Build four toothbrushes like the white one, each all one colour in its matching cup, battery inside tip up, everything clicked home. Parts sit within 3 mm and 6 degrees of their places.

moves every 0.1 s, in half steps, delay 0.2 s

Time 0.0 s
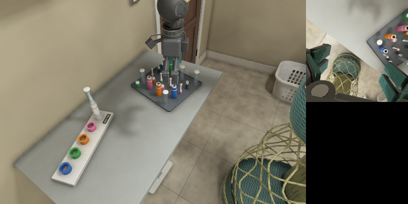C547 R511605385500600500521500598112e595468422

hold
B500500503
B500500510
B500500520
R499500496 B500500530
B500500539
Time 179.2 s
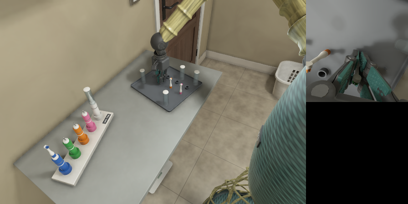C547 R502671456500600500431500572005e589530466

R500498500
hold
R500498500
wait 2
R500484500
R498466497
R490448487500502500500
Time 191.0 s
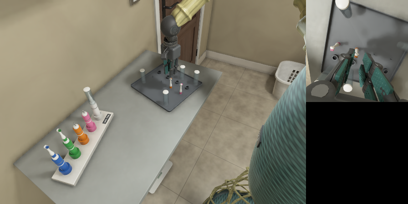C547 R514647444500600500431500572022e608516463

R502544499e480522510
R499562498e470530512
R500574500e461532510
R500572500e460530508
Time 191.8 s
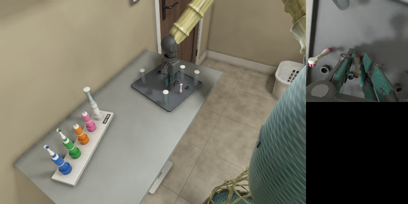C547 R514668444500600500431500572022e597525465

hold
hold
R499498498500500500478
hold
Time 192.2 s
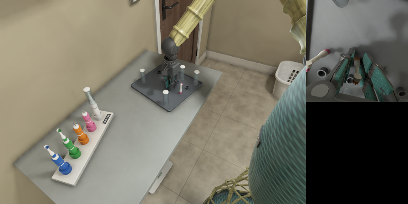C547 R514671444500600500431500572022e595526466

hold
hold
hold
hold
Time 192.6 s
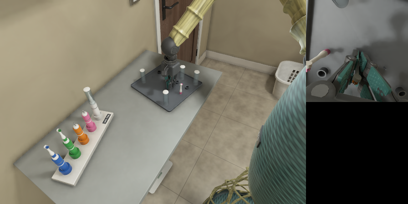C547 R514670444500600500431500572005e595526466

hold
hold
R501498497
hold
hold
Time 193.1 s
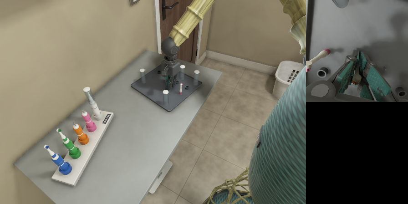C547 R514670444500600500431500572005e595526466

hold
R500484500
R499466498
R491442489500502500500e524476492
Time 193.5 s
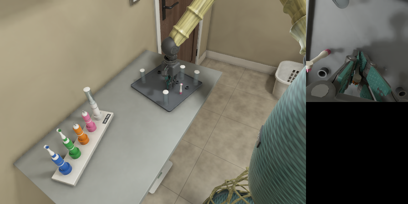C547 R514670443500600500431500572005e595526466

R477426479500506500500e515468486
R456424464500514500500e485460476
R437434447500520500500e452458468
R424450439499522498500e429464464
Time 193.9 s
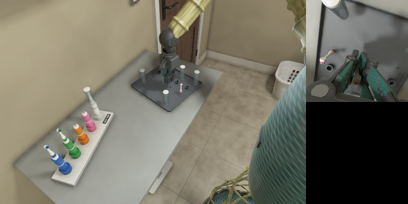C547 R511657441499600500433500574005e599521464

R420460434499524498500e418470459
R420468434500526500500e417474457
R417472434501526502500e418478454
R416472432499524503500e418480452
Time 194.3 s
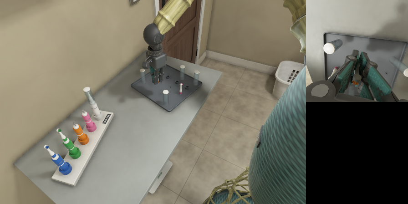C547 R494647427501600500447500585005e585512456

R416474432498524501500e422484450
R416472432500526500500e423486449
R416472432500526500500
R417472434499524503500
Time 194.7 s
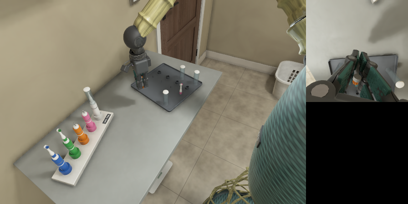C547 R476641413501600500464500593005e567507445

R418474433499524503500e432492443
R418474433500526500500e434496442
R416474432500526500500e434498439
R416474432500526500500e436500438
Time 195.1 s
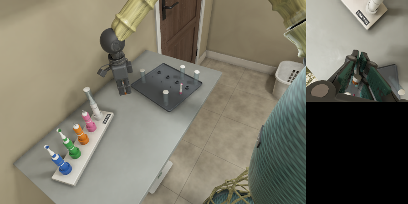C547 R458635398500600500482500598005e551505433

R416472432501526502500e439500436
R417472434501524502500
R419474433499524503500
R417476431499526503500
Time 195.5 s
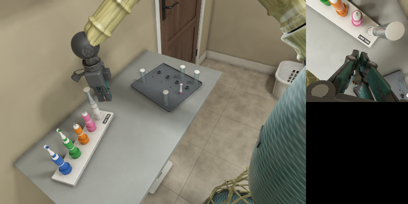C547 R440630384501600500502500600005e537505419

R417476434500526500500e445516433
R421482436500524500500e447524437
R429492443499522503500e452524441
R450506461501514502500e464524457
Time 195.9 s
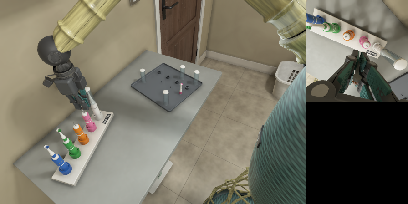C547 R420624367501600500523500597005e521509400

R472512477501508502500
R490514492
hold
hold
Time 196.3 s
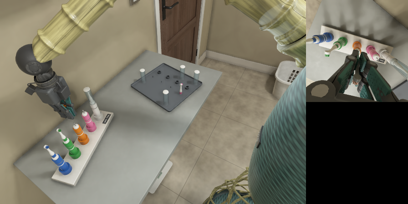C547 R413626361500600500530499595005e516513394

hold
R500516500
R503532501500498500500
R503540501
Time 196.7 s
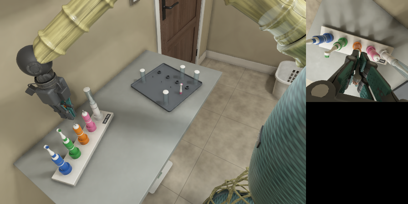C547 R413626361500600500530500595005e515513394

R500538500
R499534498
R500528500
R500526500
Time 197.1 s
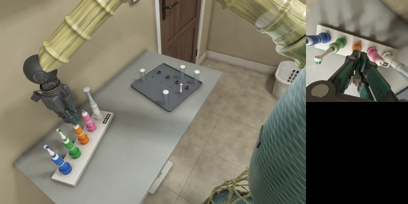C547 R413635361500600500529500596005e513516394

R502528499
R500528500e493518507
R501534502
R501530502
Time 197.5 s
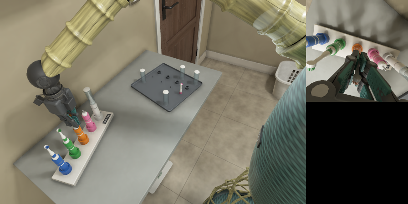C547 R413638361499600500529500596005e512518393

hold
hold
R500514500
R500502500
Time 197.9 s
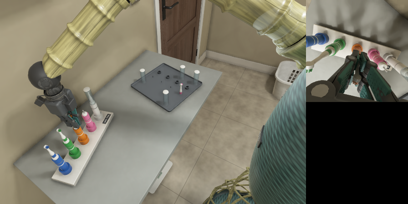C547 R413639361499600500529500596004e511519394

R500494500
R502490499
R502488499
hold
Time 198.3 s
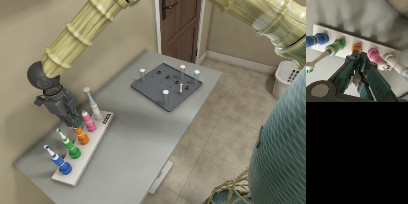C547 R413639361500600500529500596004e512519394

hold
hold
hold
R500506500
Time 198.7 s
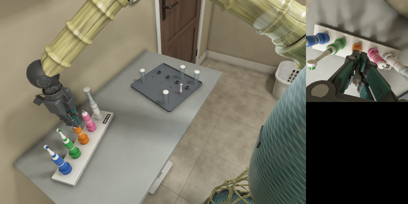C547 R413638361500600500529500596004e512518394

R500512500
R500510500
hold
hold
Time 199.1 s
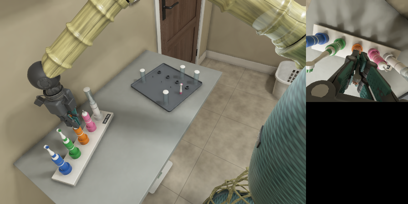C547 R413639361500600500529500596004e512519394

R502502499500500500516
hold
R500502500
hold
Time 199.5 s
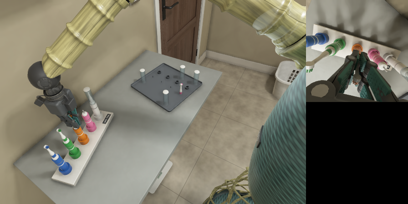C547 R413639361500600500529500596011e512519394

hold
hold
R502484499
R500464500
